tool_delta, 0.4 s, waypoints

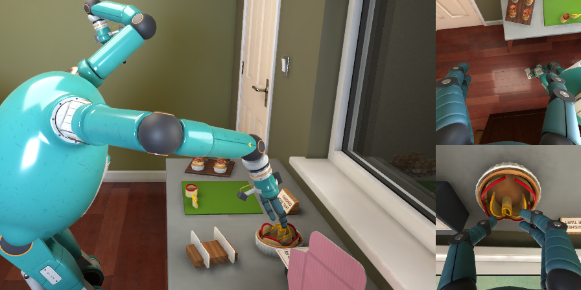R 200 544 1060, 42 90 9, -26 2 97, 38, tips 0 -28 146, 12 27 147, -12 27 147. L -410 218 1753, 37 93 -1, -3 0 -100, 126, tips 0 75 145, 12 -74 147, -12 -74 147. Base. Camera 634, 1 30 95, 100 -5 0

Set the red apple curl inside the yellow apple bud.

R531579480500510451511t500495500i500506500m500506500 L500500500 B500500500
